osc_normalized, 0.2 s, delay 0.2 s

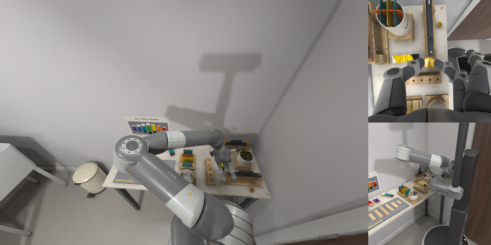R 379 -181 199, -13 -44 -89, -96 29 0, 22, tips 0 -24 175, 30 95 176, 0 21 178, -30 95 176. Base. Camera 24 146 923, 73 -10 -67, -13 -99 0

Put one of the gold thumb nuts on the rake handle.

[-0.003, -0.004, -0.015, 0.001, 0.000, -0.017, 0.91, 0.000, 0.000, 0.000, 0.000, 0.000, 0.000, 0.000, 0.000, 0.000, 0.000, 0.000, 0.000, 0.000, 0.000, 0.000]
